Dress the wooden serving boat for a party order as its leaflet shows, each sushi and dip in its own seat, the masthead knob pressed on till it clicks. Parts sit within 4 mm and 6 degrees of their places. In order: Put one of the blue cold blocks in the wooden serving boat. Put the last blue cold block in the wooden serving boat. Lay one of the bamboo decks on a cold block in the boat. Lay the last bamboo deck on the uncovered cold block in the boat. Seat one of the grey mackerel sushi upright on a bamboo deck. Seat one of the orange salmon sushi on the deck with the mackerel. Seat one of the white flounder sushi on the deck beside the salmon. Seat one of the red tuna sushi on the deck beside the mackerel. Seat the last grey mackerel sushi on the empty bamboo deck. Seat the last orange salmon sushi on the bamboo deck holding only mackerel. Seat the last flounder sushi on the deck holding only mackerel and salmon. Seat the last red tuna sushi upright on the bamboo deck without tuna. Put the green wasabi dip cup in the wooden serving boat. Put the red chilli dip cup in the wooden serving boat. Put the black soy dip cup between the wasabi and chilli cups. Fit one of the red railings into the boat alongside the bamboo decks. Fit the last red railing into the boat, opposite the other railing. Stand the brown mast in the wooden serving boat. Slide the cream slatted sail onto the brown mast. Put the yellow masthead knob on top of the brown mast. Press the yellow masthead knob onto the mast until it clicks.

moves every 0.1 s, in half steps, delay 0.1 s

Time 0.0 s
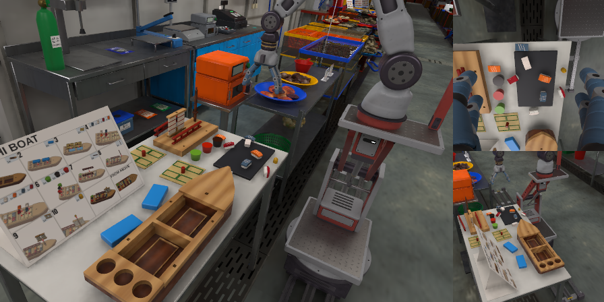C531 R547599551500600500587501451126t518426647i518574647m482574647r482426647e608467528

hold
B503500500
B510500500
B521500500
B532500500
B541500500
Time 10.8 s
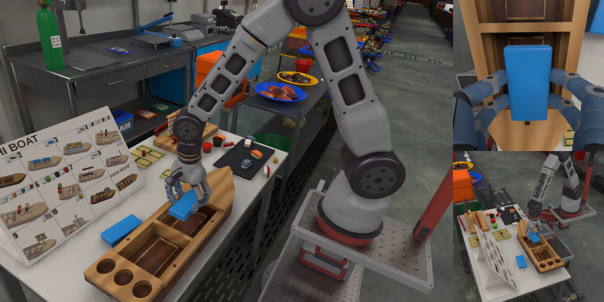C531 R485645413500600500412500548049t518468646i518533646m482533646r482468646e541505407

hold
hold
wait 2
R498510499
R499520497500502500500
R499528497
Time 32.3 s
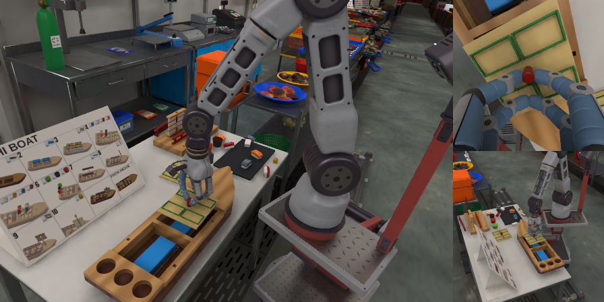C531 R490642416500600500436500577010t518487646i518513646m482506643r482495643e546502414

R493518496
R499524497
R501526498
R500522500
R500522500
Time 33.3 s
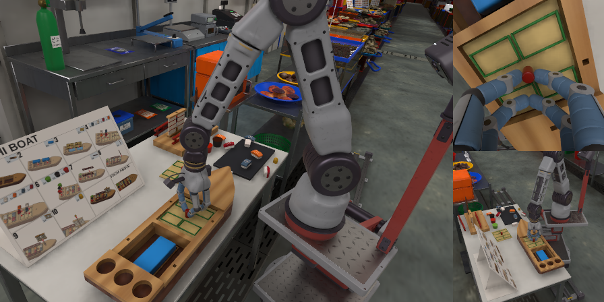C531 R489652415500600499438501579013t518486646i518514646m482507644r482494643e534507414

Rt500499500i500500499m500501500r500499500
Rt500497500i500502500m500502500r500498500
Rt500494500i500506500m500508501r500492501
Rm500510502r500490502
Rm500509502r500490502
R500498500m500506502
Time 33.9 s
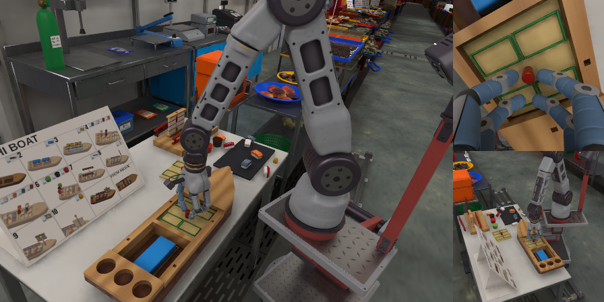C531 R489653415500600499438501579024t518480646i518520646m482514645r482486644e534507414

R500484500m500504501r500496501
R500468504
R497454524
R494448545t500498500i500502500m500503500r500497500
R490464571
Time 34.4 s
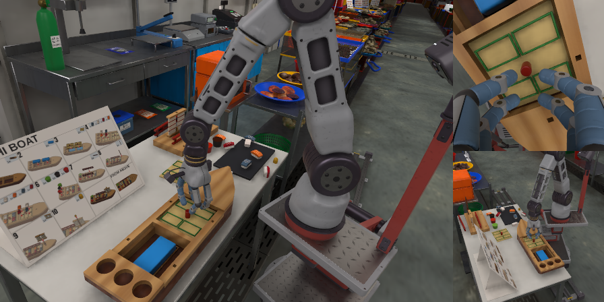C531 R489648416500600499438500579026t518479646i518521646m482520646r482480646e540504415

R487488592
R485502603
R487504604
R485504603
R485504603
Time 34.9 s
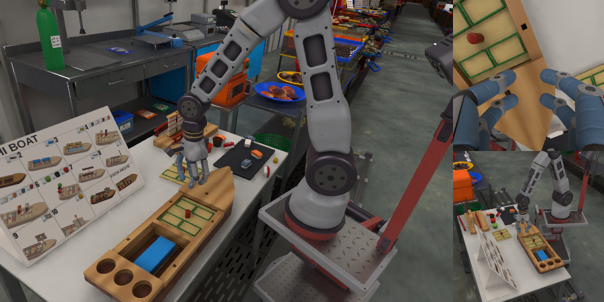C531 R486642438500600499438501579030t518477646i518523646m482523646r482477646e541505424

R485504603
R487504604
R487504604
R485506603
R487510595
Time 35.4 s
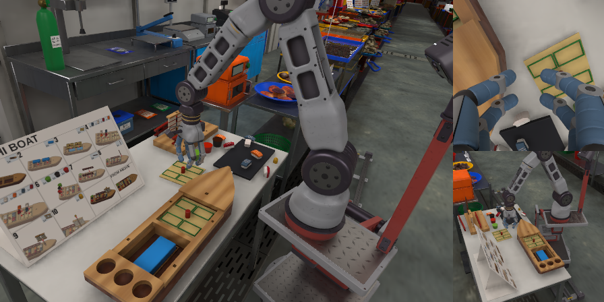C531 R481643469500600499438501579030t518477646i518523646m482523646r482477646e535510438

R487514583
R491524553
R497528524
R500520507
hold
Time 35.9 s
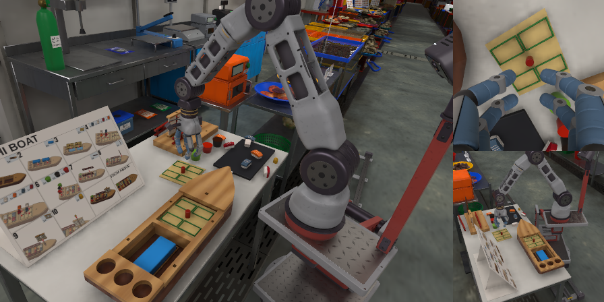C531 R478648487500600499438501579030t518477646i518523646m482523646r482477646e530516449

hold
hold
R498512499
R498524499502502501500
R498538499
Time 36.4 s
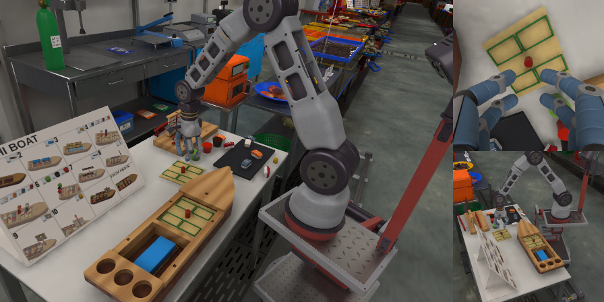C531 R478651487500600500439500579030t518477646i518523646m482523646r482477646e529517449

R498546499502500501500
R498546499
R500536500i500499500m500499500
R500530500t500504500i500496500m500495500r500504500
R500524500t500507500i500492500m500492500r500507500
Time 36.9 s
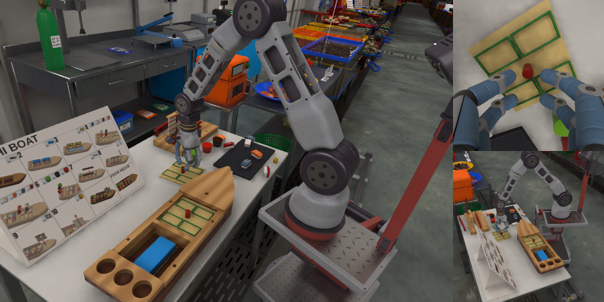C531 R478661487500600501439499579029t518477646i518523646m482522646r482477646e524522453

R500514500t500510500i500490500m500490500r500510500
Rt500502500i500496499m500496499r500503499
Rt500507498i500489496m500488496r500511496
Rt500513494i500480491m500481491r500519492
R500498500t500516493i500477490m500479490r500521491
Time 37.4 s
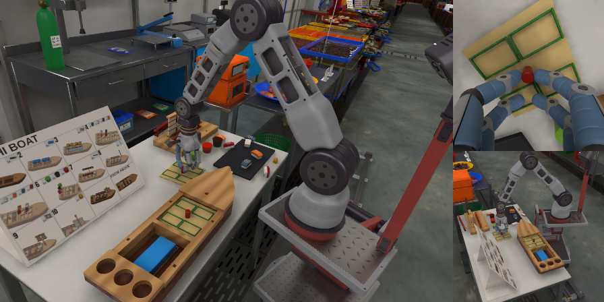C531 R478664487500600501439499579012t518486646i518513645m482509644r482490644e522524454

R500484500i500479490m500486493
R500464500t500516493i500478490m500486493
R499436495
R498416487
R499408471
